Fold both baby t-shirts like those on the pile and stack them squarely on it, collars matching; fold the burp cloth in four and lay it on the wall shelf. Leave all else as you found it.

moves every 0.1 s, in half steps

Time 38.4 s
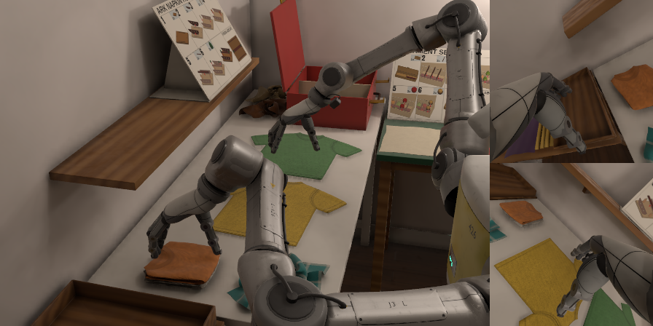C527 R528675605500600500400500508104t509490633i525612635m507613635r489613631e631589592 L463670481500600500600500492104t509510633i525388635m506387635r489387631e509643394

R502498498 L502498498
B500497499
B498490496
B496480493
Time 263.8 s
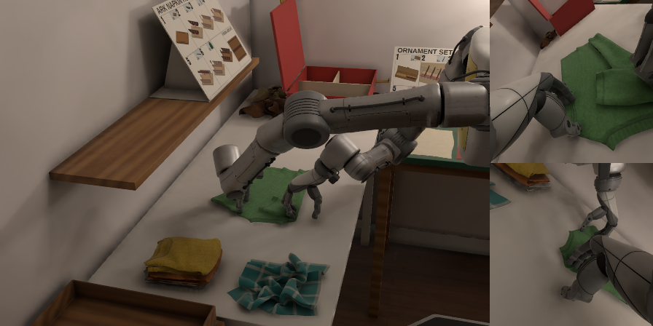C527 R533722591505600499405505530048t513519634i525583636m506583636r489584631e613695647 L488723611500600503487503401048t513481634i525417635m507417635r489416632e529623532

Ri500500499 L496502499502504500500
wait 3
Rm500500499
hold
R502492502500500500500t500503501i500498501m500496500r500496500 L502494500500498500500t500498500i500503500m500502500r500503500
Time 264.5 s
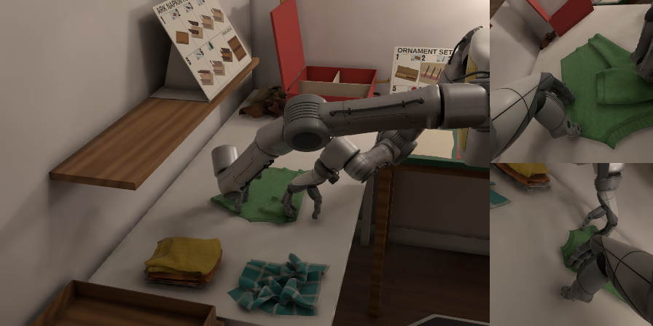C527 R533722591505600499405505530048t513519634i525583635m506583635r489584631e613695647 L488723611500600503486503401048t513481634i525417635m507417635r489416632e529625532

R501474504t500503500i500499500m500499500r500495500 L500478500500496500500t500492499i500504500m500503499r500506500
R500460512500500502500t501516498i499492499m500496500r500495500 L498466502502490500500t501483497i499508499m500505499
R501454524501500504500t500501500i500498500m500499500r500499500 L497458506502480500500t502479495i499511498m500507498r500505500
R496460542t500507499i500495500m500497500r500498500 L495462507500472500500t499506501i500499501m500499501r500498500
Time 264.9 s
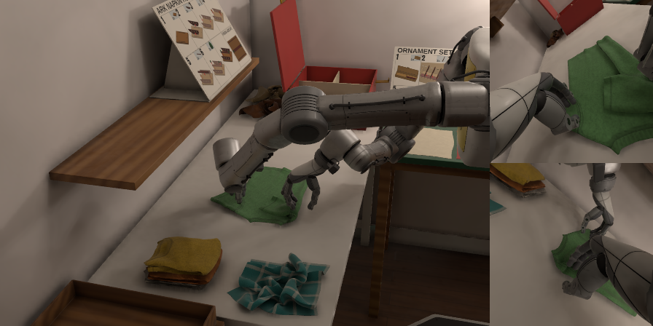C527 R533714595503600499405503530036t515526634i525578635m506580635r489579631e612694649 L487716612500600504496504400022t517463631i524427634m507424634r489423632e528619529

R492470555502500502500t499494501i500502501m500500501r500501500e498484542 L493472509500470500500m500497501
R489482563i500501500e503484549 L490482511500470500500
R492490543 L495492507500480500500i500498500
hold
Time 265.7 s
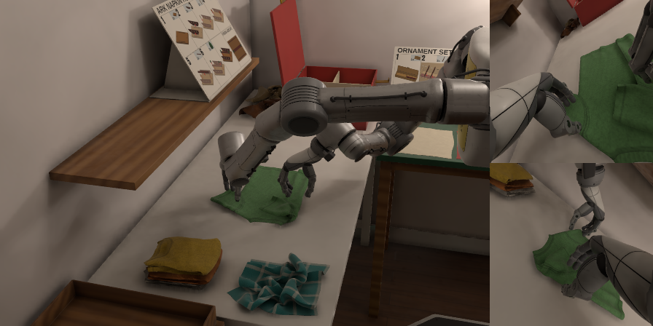C527 R530711605502600499405502530041t514523634i525579635m506580636r489580631e612691657 L485713613499600503513503401043t514479634i525420636m507420635r489419632e528614528

R498496512 L500496502500496500500
R494494527 L497494504500490500500
R489492547500500502500 L493494509500480500500
R485490564 L490494513500474500500
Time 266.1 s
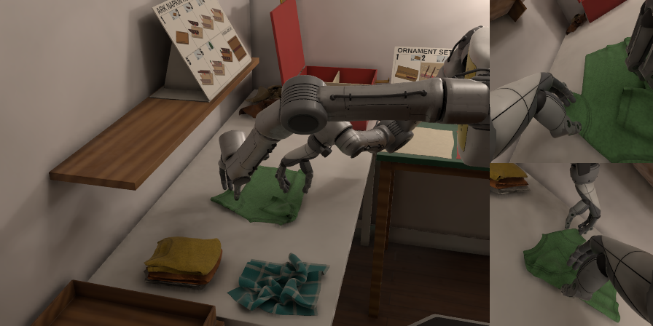C527 R528710612501600499405501530041t514522634i525579635m506580636r489580631e613690660 L483713615500600503523503403043t514479634i525420636m507420635r489419632e528613529

R481490576502500502500 L488494514500470500500
R478492580502500502500 L488494514500470502500
R475494577501500504500e507478548 L486494514500470502500
R475496575e506476545 L486494514500468502500
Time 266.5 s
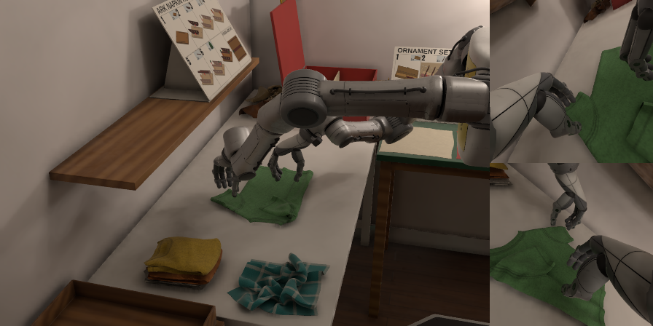C527 R523709628499600500404499530041t514522634i525579635m506580636r489580631e615687670 L480712618499600503543503410043t514479634i525420636m507420635r489419632e528611532

R473496573 L488496514500468500500
R471496573 L488498514500470500500
R472498571502500502500 L486498514500470502500
R470502570501500504500 L486500514500470502500
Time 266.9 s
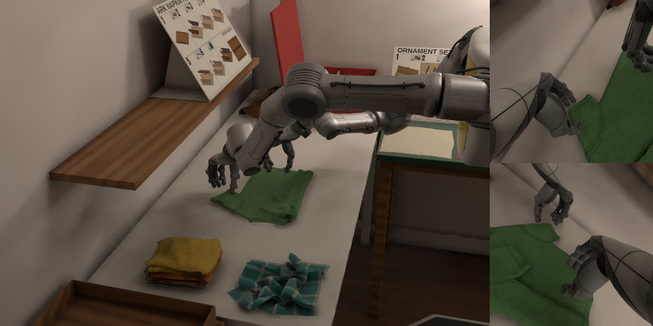C527 R517709643499600501404499529041t514522634i525579635m506580636r489580631e616683677 L477712621498600503562503422043t514479634i524420636m507420635r489419632e530609539

R470504570 L488502516500470502500
R468508568 L488502516500470502500
R466512568 L488504516500470502500
R464516566 L486508514500468502500e517516549
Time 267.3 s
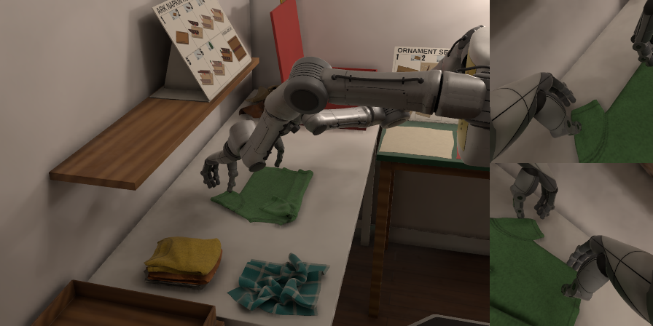C527 R509712658498600501404498529041t514522634i525579635m506580636r489580631e616679682 L473713625498600503578503437043t514479634i524420636m507420635r489419632e532609547

R462518565e492490503 L488510516500468502500e518524545
R462520565501500504500e484480510 L488512514500470502500e518532543
R466518554e484478510 L490510513500474502500e517532537
R474514541 L493510509498480502500e516532531
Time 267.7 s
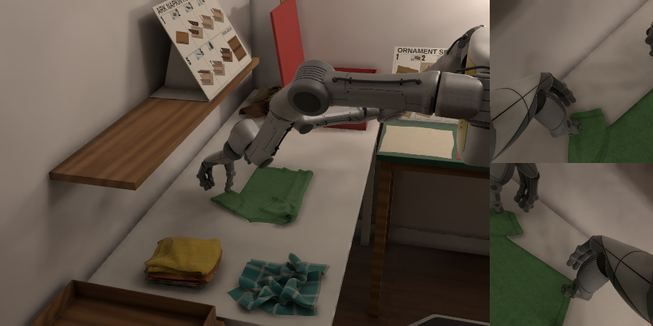C527 R501716670497600501404497529041t514522634i525579635m506580636r489580631e614675684 L470716628497600502589503454043t514479634i524420636m507420635r489419632e535613555

R487508522 L497506504498488500500
hold
R500496498
hold
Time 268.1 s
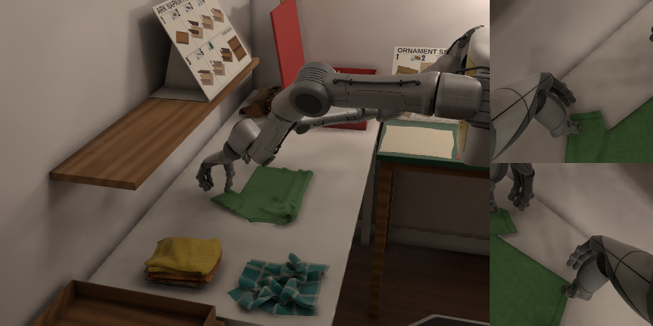C527 R500717673497600501404496529041t514522634i525579635m506580636r489580631e613674684 L470717629497600501590503457043t514479634i524420636m507420635r489419632e537614557

hold
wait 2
R501498494 L503498494
L503498492
hold
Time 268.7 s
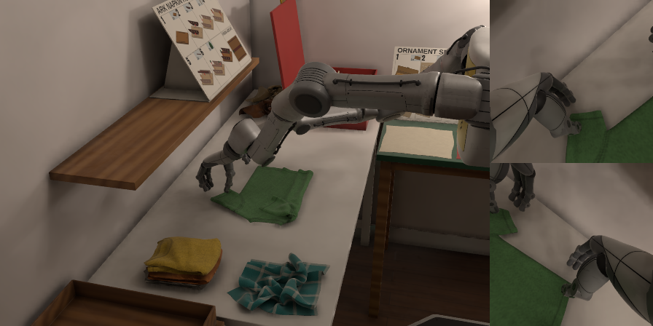C527 R500717672496600501404496529041t514522634i525579635m506580636r489580631e613675684 L470717628497600501590503457043t514479634i524420636m507420635r489419632e536615557

hold
hold
R502502498 L505502497
R504506499 L505508497e501524496
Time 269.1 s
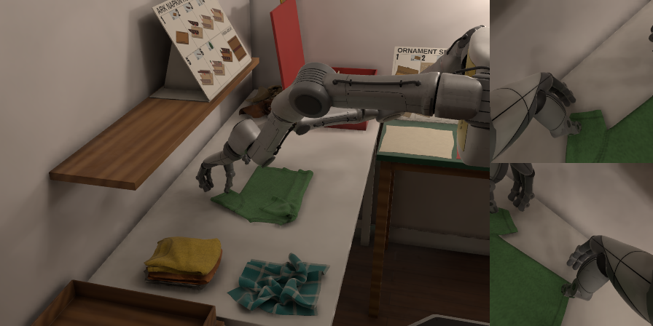C527 R500717672497600501404496529041t514522634i525579635m506580636r489580631e613675684 L470717628497600501590503457043t514479634i524420636m507420635r489419632e536615556

R504514499 L504514499e501534492
R504518499 L505518497
R504520499 L504520499
R506520499 L504520499e504540499
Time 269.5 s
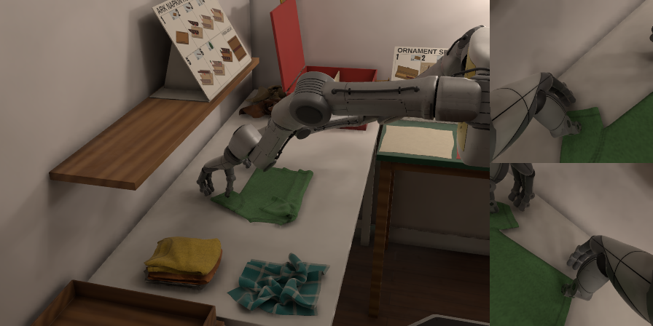C527 R501721672497600501404496529041t514522634i525579635m506580636r489580631e614676683 L470721629498600501590503457043t514479634i524420636m507420635r489419632e536620555

R505516497 L504516499
R503510496 L503512494
R503506496
R502506498 L503506496
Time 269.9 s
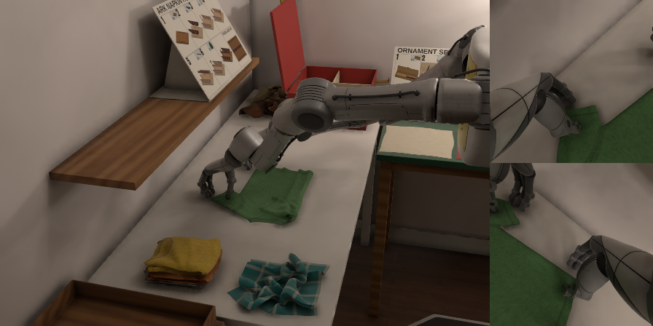C527 R501723672497600501404496529040t514523634i525579635m506580636r489580631e614677683 L471723628497600501590503457042t514478634i524420636m507420635r489419632e536624555

hold
R500506498
Rt500501500i500499500m500497499r500498500 Lt500499500i500502500m500502500r500502500
Rt501504500i500496500m500494499r500495500 L502506498502500502500t501495500i500506500m500505500r500506500
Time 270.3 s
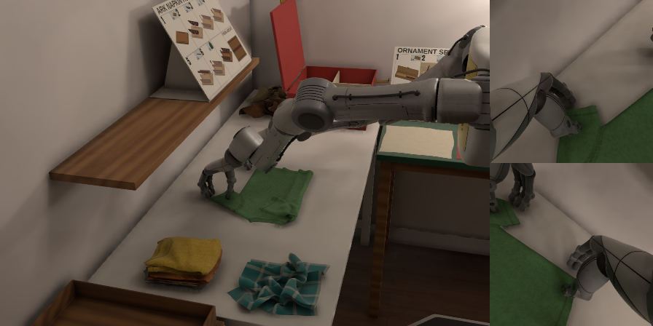C527 R501723672497600501404497529039t514523634i525578635m506578635r489578631e614677683 L471723628498600501590503457041t514478634i524421636m507421635r489421632e536624555

Rr500495500 Lm500505500
Ri500496500m500495500r500495500 Li500506500m500505500r500506500
Rt501503500i500496500m500496500r500495500 L500506498t501496500i500506500m500505500r500506500
Rt501503500i500496500m500496500r500495500 Lt501496500i500506500m500505500r500506500
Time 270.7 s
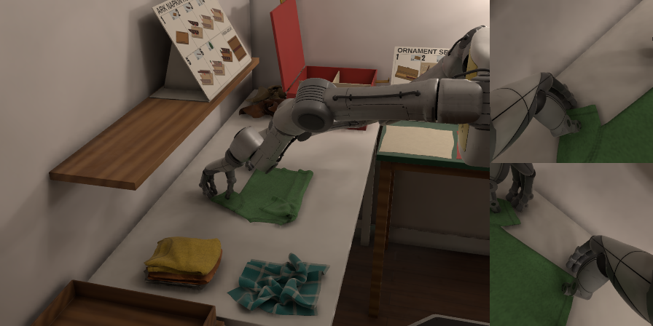C527 R501723672497600501404497529031t514525634i525573635m506571635r489572631e614677683 L471723628497600501590503457031t514476634i525429636m507428635r489429632e536624555

Rt501504500i500496500m500496500r500495500 Lt501495500i500506500m500505500r500506500
Ri500496500m500496500r500495500 Li500506500m500505500r500506500
Rt501504500i500496500m500496500r500495500 Lt501494500i500506500m500505500r500506500
Rt501505500i500496500m500496500r500495500 Lt501494500i500506500m500505500r500506500
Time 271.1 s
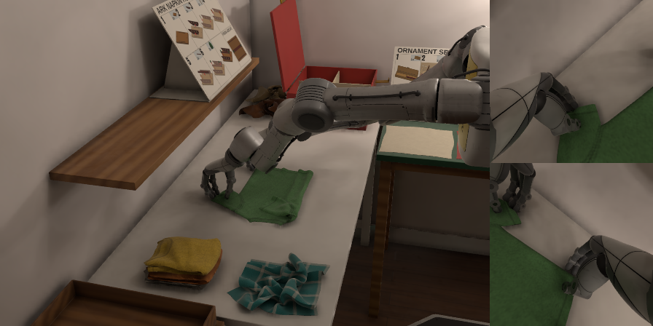C527 R501723672497600501404497529024t515527634i525568635m506566635r489565631e614677683 L471723628497600501590503457022t515473634i525437636m507434635r489436632e536624555

Ri500496500m500496500r500495500 Lt501493500i500506500m500505500r500506500
Rt501505500i500496500m500496500r500495500 Lt501493500i500507500m500505500r500506500
Rt501505500i500496500m500496500r500495500 Lt501493500i500507500m500505500r500506499
Rt501506500i500495500m500496500r500495500 Lt501492500i500507499m500505500r500506499
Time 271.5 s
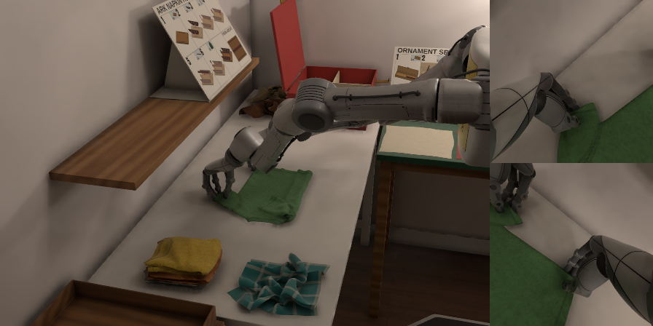C527 R501723672497600501404497529015t515531634i525563635m506561635r489559632e614677683 L471723628497600501590503457009t515468635i525445636m507440636r489444631e536624555

Rt501506500i500495500m500495500r500494500 Lt501492500m500506500r500506500
Rt501506500i500495500m500495500r500494500 Lt501492500i500503499m500506500
Rt501506500i500495500m500495500r500495500 Lt502491499m500506499r500502500
Rt501506500i500495500m500495500 Lt501488496i499504498m500503498
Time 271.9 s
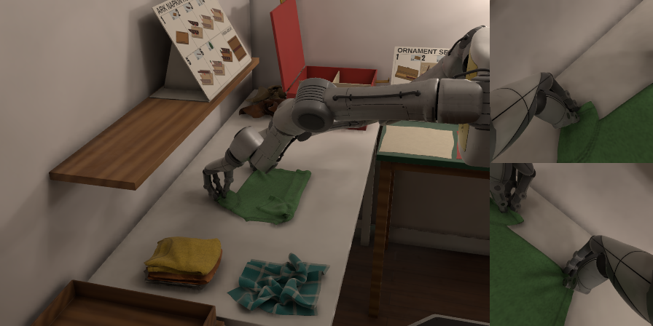C527 R501723672497600501404497529004t516536635i525557636m506555635r489552632e614677683 L471723628497600501590503457000t516462636i525448635m507446636r489449631e536624554

Rt501507500i500494499m500495500 Lt503472489i496513494m499507496
Rt501503499i500497499m500499499 Lt505459480i494521490m499511494
Rt502519493i498491496m500495497 Lt506456477i493524487m499512493
Rt504534485i495483492m499490494 Lt506457477
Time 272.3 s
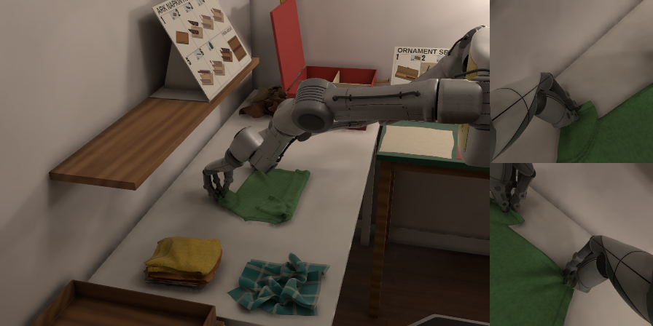C527 R501723672497600501404497529000t517539634i525553635m507553635r489551632e614677683 L470723628497600501590503457000t517459635i525447635m506448635r489449631e536624554

Rt506543477i494477488m499487493 Lt506458477
Rt506542478i493478489 Lt506459477i492524487m501511494
Rt506541478 Lt506459477
Rt505540478 Lt506460477
Rt506541478m501488494 Lt505460477
